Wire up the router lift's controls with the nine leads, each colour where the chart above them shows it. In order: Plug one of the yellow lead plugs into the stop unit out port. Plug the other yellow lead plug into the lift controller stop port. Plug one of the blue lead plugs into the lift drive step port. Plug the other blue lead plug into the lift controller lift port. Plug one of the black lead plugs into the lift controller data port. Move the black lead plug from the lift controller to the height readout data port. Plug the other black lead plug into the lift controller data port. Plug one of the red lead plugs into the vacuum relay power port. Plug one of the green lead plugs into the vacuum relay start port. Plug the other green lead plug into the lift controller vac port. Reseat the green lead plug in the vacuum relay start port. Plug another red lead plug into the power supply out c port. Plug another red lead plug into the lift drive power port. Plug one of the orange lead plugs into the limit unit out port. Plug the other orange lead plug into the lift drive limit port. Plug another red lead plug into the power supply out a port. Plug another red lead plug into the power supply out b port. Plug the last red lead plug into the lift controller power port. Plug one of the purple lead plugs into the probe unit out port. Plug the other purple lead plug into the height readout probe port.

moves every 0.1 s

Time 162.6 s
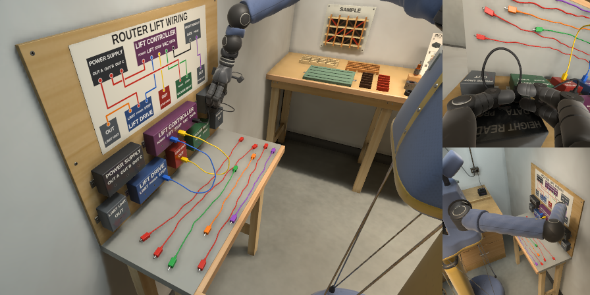C536 R496640518474596487465479409010t500484657i515515658m485517660e613517564

R503497498505504498500i500510503m500507499
R503497497506505498500t500497501i500503501
R502498497506505498500t500501500m500501501
R502498496506505499500t500501500m500499501
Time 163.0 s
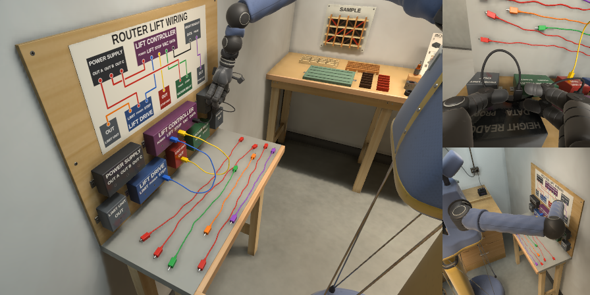C536 R497640518476597496459486410026t500475659i515523660m485524659e610515563

R502498497505505499500
R502497498503503499500
R501498498
hold
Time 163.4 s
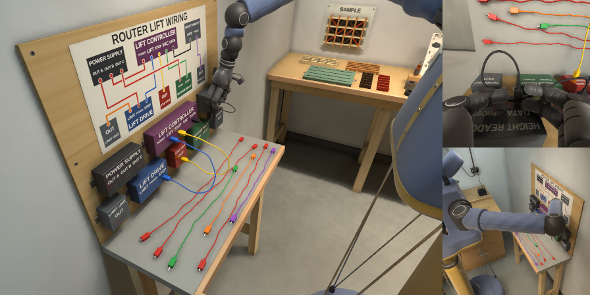C536 R498640517477597502455491411025t500476659i515523660m485523660e607514562

hold
hold
hold
hold
